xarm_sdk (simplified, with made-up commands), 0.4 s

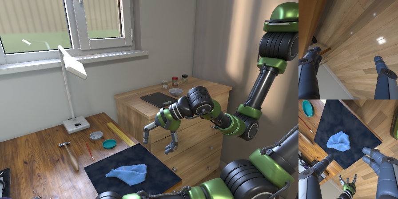R 575 94 905, 36 0 -93, -93 -1 -36, 70, tips 0 -44 145, 12 43 147, -12 43 147. L 688 443 698, 45 16 -88, -89 4 -45, 126, tips 0 75 145, 12 -74 147, -12 -74 147. Camera 495 679 1324, 16 -92 -37, -99 -16 -3
right.set_servo_cartesian([574.7, 94.4, 905.5, -159.1, 0.0, -89.5])
right.set_gripper_position(473)
right.move_thumb(0.0, -44.5, 145.3)
right.move_index(11.5, 42.7, 146.6)
right.move_middle(-11.5, 42.9, 146.5)
left.set_servo_cartesian([687.8, 443.2, 698.5, -153.0, 9.4, -87.7])
left.set_gripper_position(850)
left.move_thumb(0.0, 75.2, 145.4)
left.move_index(11.5, -74.1, 146.5)
left.move_middle(-11.5, -74.1, 146.5)

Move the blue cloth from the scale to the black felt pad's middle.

finish()
